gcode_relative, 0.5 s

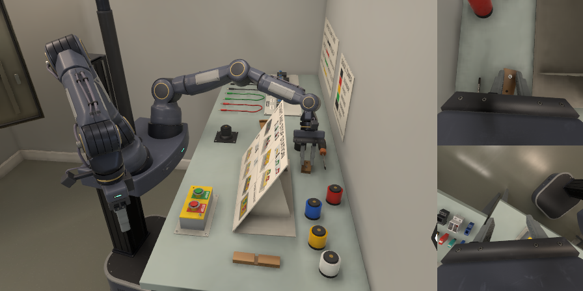R 303 -529 201, 0 0 -100, -73 68 0, 67. L 698 72 42, 8 -45 -89, -98 -18 0, 24. Base. Camera 757 -1015 769, -31 80 -52, 94 33 -4

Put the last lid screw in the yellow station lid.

T2 G91 G1 X0.1 Y0.1 Z-5.9 A0.0 B0.0 C0.0 S0.0
